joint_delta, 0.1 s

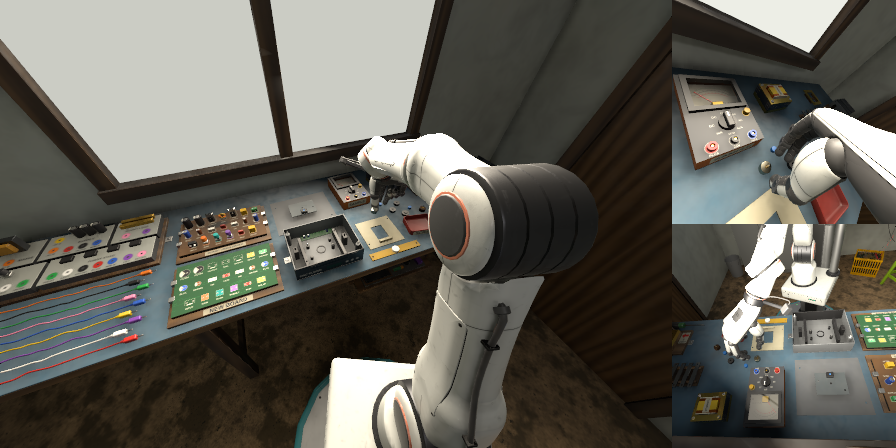R joints -11 14 102 -49 47 51, 687 47 54, -1 0 -100, 87 -49 0, 34, tips 21 39 177, 33 94 178, 9 94 178, -14 57 94, -30 56 84. Torso joints 338. Base. Head 4 45. Camera 22 163 606, 70 5 -71, 8 -100 0

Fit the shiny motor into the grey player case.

R497505497498500505501t501499500i500500500m500500500r500500500l501500500 B500500500 E500500
